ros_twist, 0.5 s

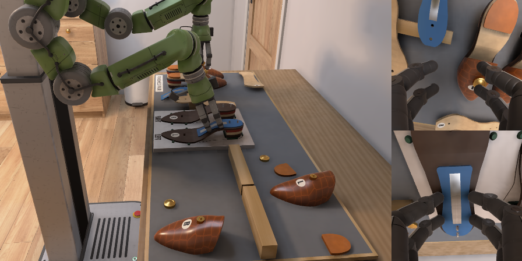R 424 -184 69, 36 1 -93, 1 100 1, 31, tips 18 -24 146, 18 23 146, -18 25 146, -18 -26 146. L 422 200 125, 0 0 -100, -19 98 0, 51, tips 19 34 147, 18 -33 147, -18 -33 147, -18 34 147. Base. Camera 281 -1136 565, 8 87 -48, 100 -9 1

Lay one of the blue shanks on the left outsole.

right_twist: {linear: {x: 0.001, y: 0.001, z: 0.008}, angular: {x: 0.00, y: 0.00, z: 0.00}}
right_gripper: {position: 0.055}
right_thumb: {thumb_x: 0.000, thumb_y: -0.014, thumb_z: 0.000}
right_index: {index_x: 0.000, index_y: 0.012, index_z: 0.000}
right_middle: {middle_x: 0.000, middle_y: 0.010, middle_z: 0.001}
right_ring: {ring_x: 0.000, ring_y: -0.014, ring_z: -0.001}
left_twist: {linear: {x: -0.007, y: -0.007, z: 0.001}, angular: {x: 0.00, y: 0.00, z: -0.02}}
left_gripper: {position: 0.051}
left_thumb: {thumb_x: 0.000, thumb_y: 0.000, thumb_z: 0.000}
left_index: {index_x: 0.000, index_y: 0.000, index_z: 0.000}
left_middle: {middle_x: 0.000, middle_y: 0.000, middle_z: 0.000}
left_ring: {ring_x: 0.000, ring_y: 0.000, ring_z: 0.000}
cmd_vel: {linear: {x: 0.000, y: 0.000}, angular: {z: 0.000}}
